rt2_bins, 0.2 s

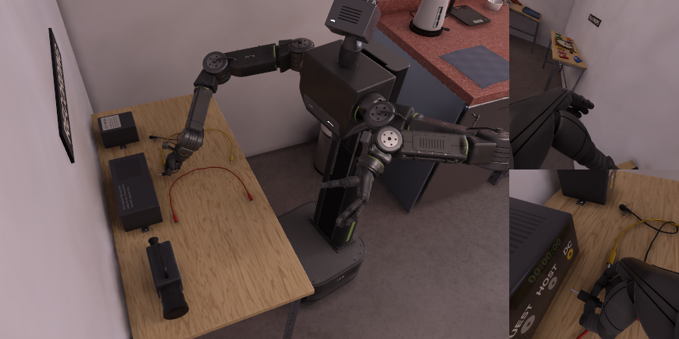R 633 -229 31, 56 27 -78, -16 -89 -42, 2, tips 16 27 90, 16 47 92, 5 37 53, -8 36 48, -19 35 43. L 436 401 424, 88 -29 -38, -25 -96 16, 81, tips 13 10 103, 18 -89 104, 3 -89 105, -11 -90 102, -24 -88 86. Base. Camera 923 798 1168, -38 -57 -73, -85 53 3

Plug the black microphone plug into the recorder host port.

0 128 128 128 128 128 128 255 128 128 128 128 128 128 128 128 128 128 128 128 128 128 128 128 128 128 128 128 128 0 128 128 128 128 128 128 128 128 128 128 128 128 128 128 128 128 128 128
